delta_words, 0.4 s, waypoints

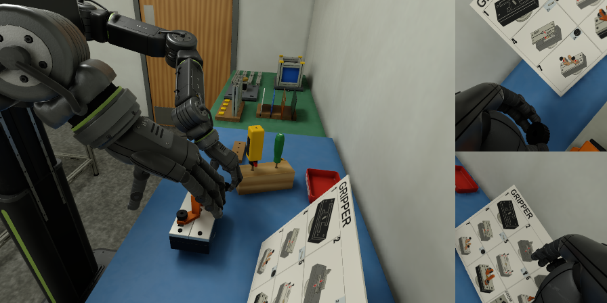R -59 222 248, 0 100 0, 100 0 10, 81, tips 13 -10 103, 18 89 104, 3 90 105, -11 90 102, -24 88 86. L 2 433 552, 0 100 1, -94 0 33, 21, tips 13 -25 104, 20 -59 105, 5 -58 105, -9 -36 47, -18 -36 43. Base. Camera 570, 1 51 86, 100 -3 0

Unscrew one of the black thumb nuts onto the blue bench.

R right 0 tipaway 0t500500500i500500500m500500500r500500500l500500500 L right 48 down 74 cw 27 close 15t501487496i499508498m500504498r500500500l501502501 B500500500
